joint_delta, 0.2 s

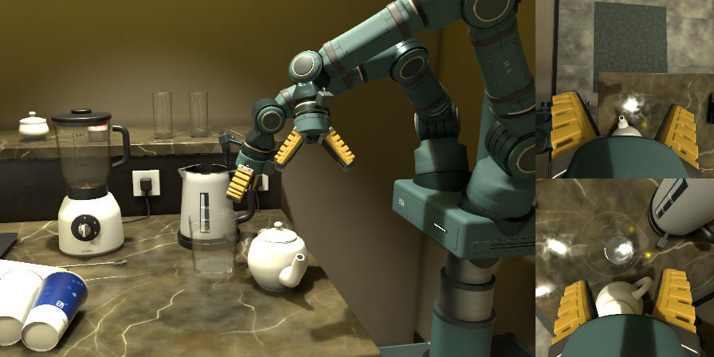R joints -55 70 -59 82 32 43 27, 656 6 202, 31 -14 -94, -43 -90 0, 77. L joints -2 25 5 101 123 -70 117, 554 277 318, 7 50 -87, 99 -14 0, 87. Torso joints 186. Camera 810 1168 533, -18 -95 -25, -98 18 1

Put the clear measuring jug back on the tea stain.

R468440497624493440459499 L464545510479503484541500
